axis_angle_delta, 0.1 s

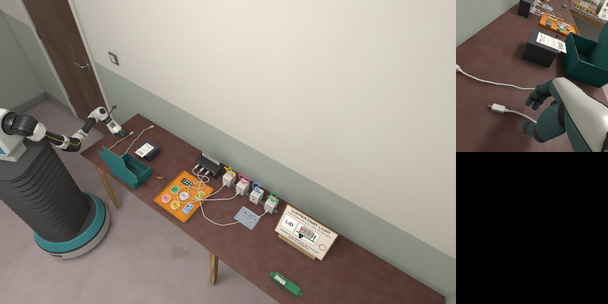R 456 -440 54, 26 -15 -96, -58 -82 -3, 26, tips 15 26 124, 24 67 126, 6 67 125, -10 41 66, -21 39 59. Base. Camera -917 -1395 1617, 65 7 -76, 16 -99 4

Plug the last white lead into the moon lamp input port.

position: 0.2 -0.2 0.0; rotation: 0.37 0.60 0.72 1.0; gripper: 2.6; thumb: 0.0 0.0 0.0; middle: 0.0 0.0 0.0; ring: 0.0 0.0 0.0; little: 0.0 0.0 0.0
